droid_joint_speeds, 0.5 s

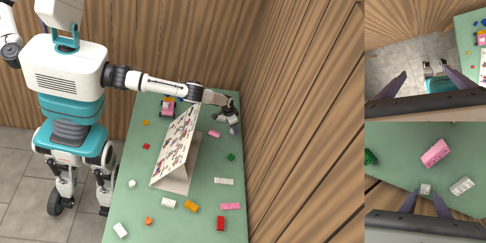R joints 46 87 -90 58 -84 33 -141, 307 -803 773, 18 -35 -92, 89 46 0, 50. L joints 112 35 -60 119 -51 115 -82, 272 138 1195, 0 0 -100, 0 -100 0, 128. Torso joints 386. Base. Camera -1019 -597 2182, 68 5 -74, 18 -98 11

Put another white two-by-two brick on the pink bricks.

[-0.04, -0.06, -0.01, -0.07, 0.06, -0.04, -0.04, 0.92, 0.00, 0.00, 0.00, 0.00, 0.00, 0.00, 0.00, 0.00, 0.000, 0.000, 0.000, 0.000]
